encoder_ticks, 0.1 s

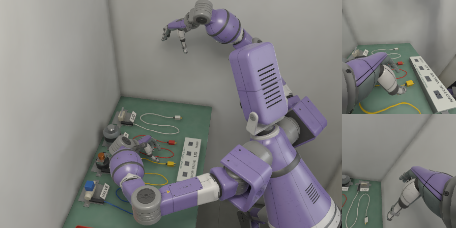R joints 154 14 -68 60 -110 99 -141, 608 -58 440, 12 -2 -99, 99 5 12, 96, tips 15 -12 123, 21 106 124, 4 106 125, -13 107 122. L joints 126 70 -99 99 137 -63 -24, 454 204 88, -44 -37 -82, -64 77 0, 29, tips 15 -17 124, 15 -78 126, 6 -44 74, -10 -40 67. Torso joints 331. Base. Camera -248 847 1208, 51 -52 -68, -72 -69 0
3801,2211,1275,2732,800,3179,443,96,15,-12,123,21,106,124,4,106,125,-13,107,122,3482,2845,926,3173,3605,1335,1777,29,15,-17,124,15,-78,126,6,-44,74,-10,-40,67,331,0,0,2048

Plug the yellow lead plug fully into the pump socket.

3801,2211,1275,2732,800,3179,443,96,15,-12,123,21,106,124,4,106,125,-13,107,122,3472,2847,923,3191,3597,1355,1782,22,15,-22,125,15,-73,126,6,-44,74,-10,-40,67,331,0,0,2048
